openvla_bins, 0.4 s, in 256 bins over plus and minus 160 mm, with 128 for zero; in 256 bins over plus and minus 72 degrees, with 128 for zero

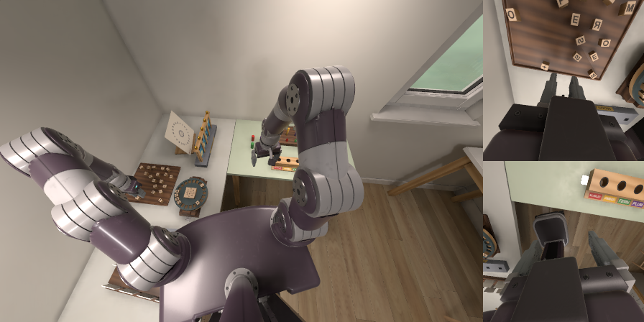R 106 -2 743, 0 52 86, 97 -20 12, 94. L -499 162 786, 0 52 86, 100 8 -5, 27. Base. Camera 1645, 0 -51 -86

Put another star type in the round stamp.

128 128 128 128 128 128 255 98 132 145 128 136 142 73 128 128 128
